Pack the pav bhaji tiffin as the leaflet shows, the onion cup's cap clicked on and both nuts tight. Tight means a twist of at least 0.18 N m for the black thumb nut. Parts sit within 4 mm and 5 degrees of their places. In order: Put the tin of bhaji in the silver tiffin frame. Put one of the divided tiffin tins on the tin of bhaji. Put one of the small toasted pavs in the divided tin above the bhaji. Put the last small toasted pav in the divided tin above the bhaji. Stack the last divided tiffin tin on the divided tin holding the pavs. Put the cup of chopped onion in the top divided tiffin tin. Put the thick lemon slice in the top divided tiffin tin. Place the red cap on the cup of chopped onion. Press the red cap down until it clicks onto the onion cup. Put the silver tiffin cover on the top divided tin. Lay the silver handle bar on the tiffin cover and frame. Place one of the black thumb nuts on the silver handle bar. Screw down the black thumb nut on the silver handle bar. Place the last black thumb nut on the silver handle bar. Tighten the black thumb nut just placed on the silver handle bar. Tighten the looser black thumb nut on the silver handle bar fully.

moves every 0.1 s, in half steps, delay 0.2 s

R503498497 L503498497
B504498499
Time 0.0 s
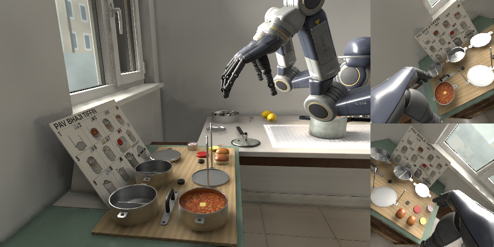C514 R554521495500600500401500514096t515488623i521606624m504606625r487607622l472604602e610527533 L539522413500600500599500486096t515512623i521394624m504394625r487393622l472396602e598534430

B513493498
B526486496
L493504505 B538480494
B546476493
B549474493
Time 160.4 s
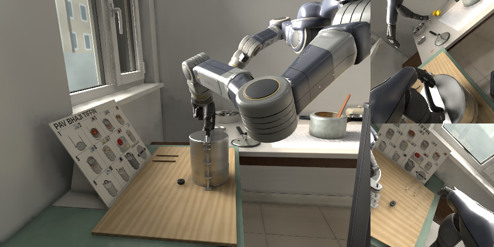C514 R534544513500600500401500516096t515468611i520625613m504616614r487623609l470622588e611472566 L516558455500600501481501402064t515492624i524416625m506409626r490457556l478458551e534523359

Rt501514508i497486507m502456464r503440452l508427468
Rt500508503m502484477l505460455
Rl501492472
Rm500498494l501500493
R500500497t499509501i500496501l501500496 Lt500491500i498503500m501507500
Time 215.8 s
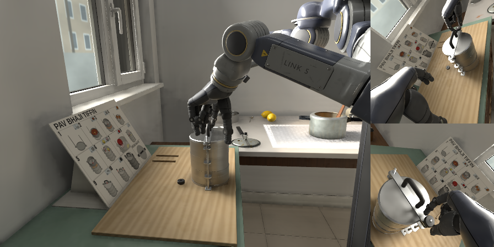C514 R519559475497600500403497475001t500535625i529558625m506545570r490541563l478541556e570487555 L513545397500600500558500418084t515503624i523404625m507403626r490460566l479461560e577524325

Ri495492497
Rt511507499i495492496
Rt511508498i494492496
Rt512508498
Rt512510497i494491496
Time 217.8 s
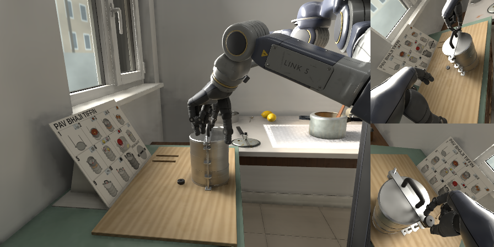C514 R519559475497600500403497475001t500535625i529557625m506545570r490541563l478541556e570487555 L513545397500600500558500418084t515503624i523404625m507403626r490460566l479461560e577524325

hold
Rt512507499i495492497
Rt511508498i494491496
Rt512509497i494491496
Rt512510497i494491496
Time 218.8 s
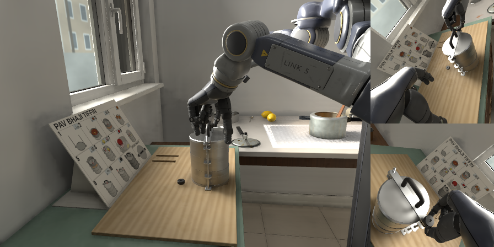C514 R519559476497600500403497475010t513528625i515562625m506545570r490541563l478541556e570487555 L513545397500600500558500418084t515503624i523404625m507403626r490460566l479461560e577524325

Rt499496500i502505500
Rt494499500i507502500
Rt488503500i512497500
Rt486507500i513494500
Rt490508500i508493500
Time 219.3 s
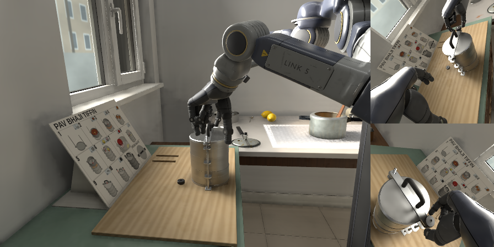C514 R519559475497600500403497475016t507525625i523567625m506545570r490541563l478541556e570487555 L513545397500600500558500418084t515503624i523404625m507403626r490460566l479461560e577524325

Rt499510500i501491499
Rt507512499i495489497
Rt510513498i493488496
Rt511507499i495491497
Ri495492497
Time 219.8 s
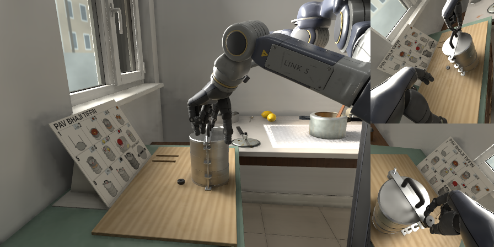C514 R519559475497600500403497475001t501535625i528558625m506545570r490541563l478541556e570487555 L513545397500600500558500418084t515503624i523404625m507403626r490460566l479461560e577524325

Rt511507499i495492497
Rt511508498i494492496
Rt512509498i494491496
Rt512510497i494491496
Rt512511497i495490496
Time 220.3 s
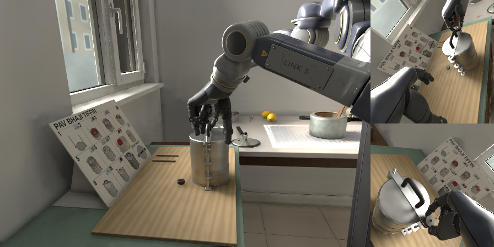C514 R519559475497600500403497475007t505531625i523561625m506545570r490541563l478541556e570487555 L513545397500600500558500418084t515503624i523404625m507403626r490460566l479461560e577524325

Rt511512496i496489496
hold
Rt504499500i498502500
Rt502497500i499505500
Rt501496500i500506500
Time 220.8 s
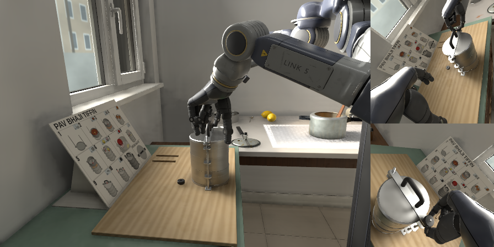C514 R519559476497600500403497475011t513527625i516563625m506545570r490541563l478541556e570487555 L513545397500600500558500418084t515503624i523404625m507403626r490460566l479461560e577524325

Rt497498500i504503500
Rt490502500i510499500
Rt485506500i513495500
Rt487508500i511493500
Rt495509500i504492500
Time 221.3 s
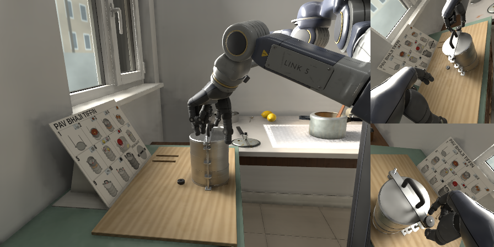C514 R519559475497600500403497475014t504526625i525566625m506545570r490541563l478541556e570487555 L513545397500600500558500418084t515503624i523404625m507403626r490460566l479461560e577524325

Rt505511499i498490498
Rt510513499i493487497
Rt511507500i494491497
Rt511506500
Rt511507499
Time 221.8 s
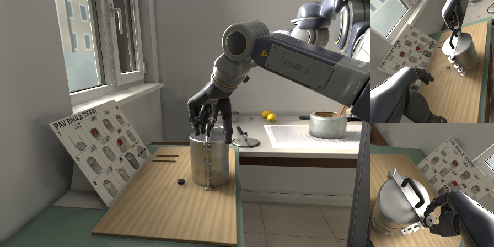C514 R519559475497600500403497475001t501535625i528558626m506545570r490541563l478541556e570487555 L513545397500600500558500418084t515503624i523404625m507403626r490460566l479461560e577524325

Rt511508498i495492496
R503500500t512508498i494491496
Rt512509497i493491496
Rt512510497i494490496
Rt512512496i495490496
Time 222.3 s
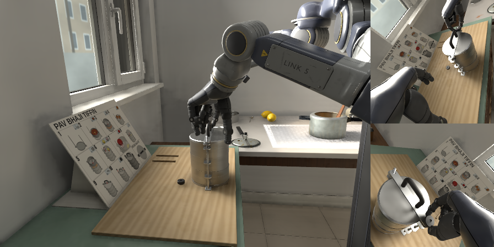C514 R519559475497600500403497475007t506530625i523561626m506545570r490541563l478541556e570487555 L513545397500600500558500418084t515503624i523404625m507403626r490460566l479461560e577524325

Ri497489496
Rt505500500i497501500
Rt503498500i499504500
Rt501496500i499506500
Rt498497500i502504500
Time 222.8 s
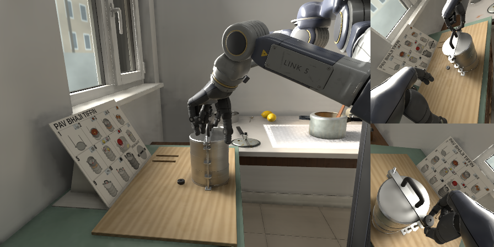C514 R519559476497600500403497475013t513526625i515564625m506545570r490541563l478541556e570487555 L513545397500600500558500418084t515503624i523404625m507403626r490460566l479461560e577524325

Rt492500500i507501500
Rt487504500i513496500
Rt486508500i513493500
Rt492509500i508492500
Rt501510500i500491499
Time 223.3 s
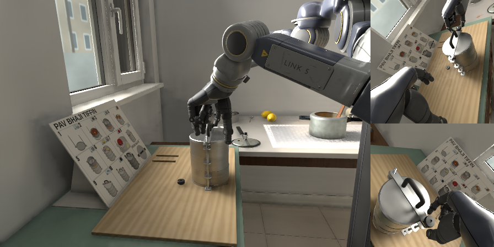C514 R519559475497600500403497475012t501527625i528564626m506545570r490541563l478541556e570487555 L513545397500600500558500418084t515503624i523404625m507403626r490460566l479461560e577524325

Rt509512499i495488497
Rt511512499i493488496
Rt511507500i494491497
Ri494492497
Rt511507499
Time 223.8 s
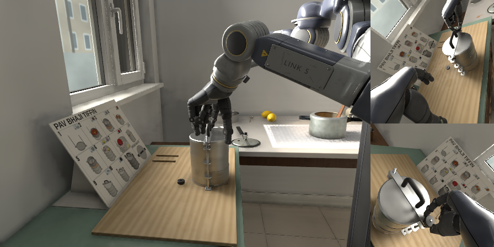C514 R519559475497600500403497475001t501535625i528558625m506545570r490541563l478541556e570487555 L513545397500600500558500418084t515503624i523404625m507403626r490460566l479461560e577524325

Rt512508498i494492496
Rt512509497i494491496
Rt513510497i494491496
Rt512511496i495490496
Rt511513496i496489496
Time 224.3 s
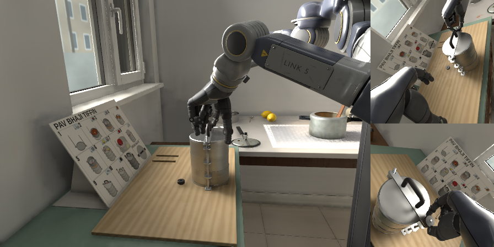C514 R519559475497600500403497475008t507530625i521562626m506545570r490541563l478541556e570487555 L513545397500600500558500418084t515503624i523404625m507403626r490460566l479461560e577524325

Ri498489496
Rt503499500i498503500
Rt501496500i499506500
Rt500496500i501505500
Rt495498500i505503500
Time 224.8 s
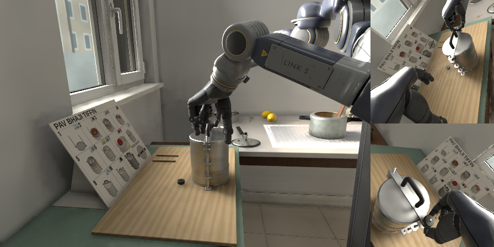C514 R519559476497600500403497475013t513527625i515564625m506545570r490541563l478541556e570487555 L513545397500600500558500418084t515503624i523404625m507403626r490460566l479461560e577524325

Rt489503500i511498500
Rt485507500i513494500
Rt489509500i510492500
Rt497509499i503492499
Rt506511499i496489498
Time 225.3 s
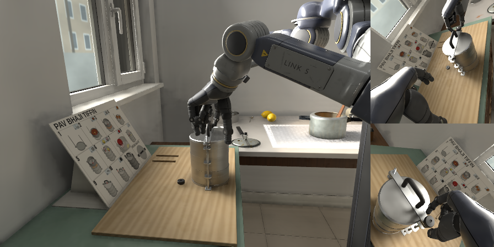C514 R519559475497600500403497475009t499529625i530563626m506545570r490541563l478541556e570487555 L513545397500600500558500418084t515503624i523404625m507403626r490460566l479461560e577524325

Rt510512499i493488497
Rt511507500i494491497
Rt511506500
Rt511507499i495492496
Rt512508498i495492496
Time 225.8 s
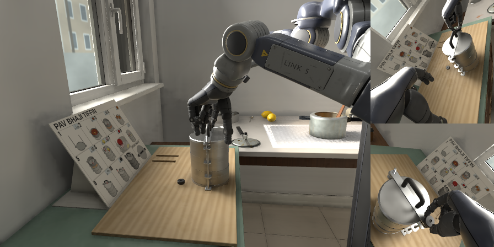C514 R519559475497600500403497475002t502534625i527558626m506545570r490541563l478541556e570487555 L513545397500600500558500418084t515503624i523404625m507403626r490460566l479461560e577524325

Rt512508498i494491496
Rt512509497i494491496
Rt512511497i495490496
Rt511512496i496489496
Rt510513496
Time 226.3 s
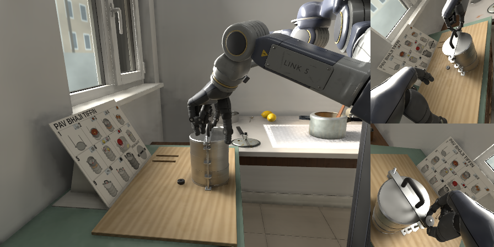C514 R519559475497600500403497475009t508529625i520562625m506545570r490541563l478541556e570487555 L513545397500600500558500418084t515503624i523404625m507403626r490460566l479461560e577524325

Rt504500500i497502500
Rt502497500i499505500
Rt501496500i500506500
Rt498498500i503504500
Rt491501500i508500500
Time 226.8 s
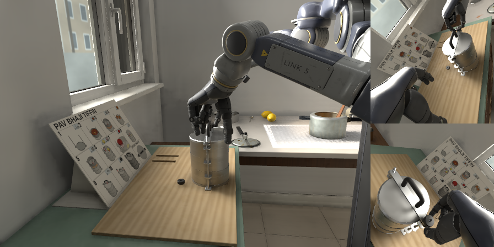C514 R519559475497600500403497475015t513525625i516566625m506545570r490541563l478541556e570487555 L513545397500600500558500418084t515503624i523404625m507403626r490460566l479461560e577524325

Rt486505500i513495500
Rt487508500i513492500
Rt494509500i507492500
Rt503510499i499490498
Rt509512499i493488497
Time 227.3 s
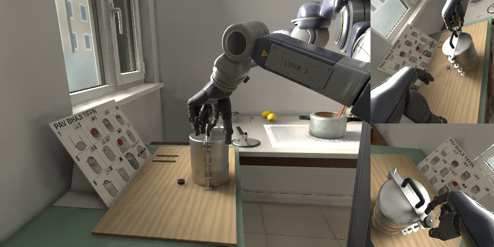C514 R519559475497600500403497475009t499530625i531562625m506545570r490541563l478541556e570487555 L513545397500600500558500418084t515503624i523404625m507403626r490460566l479461560e577524325

Rt510511499i493488497
Rt511507500i494492498
Ri494492497
Rt512507499i494492496
Rt512508498i494492496
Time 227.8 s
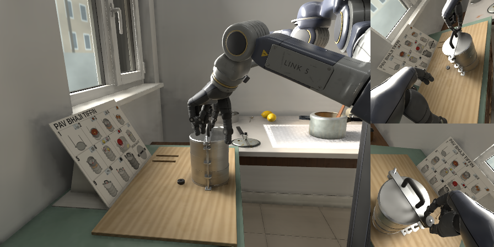C514 R519559475497600500403497475003t502533625i527558626m506545570r490541563l478541556e570487555 L513545397500600500558500418084t515503624i523404625m507403626r490460566l479461560e577524325

Rt512509497i494491496
Rt512511497i495491496
Rt511512496i495490496
Rt510513496
hold
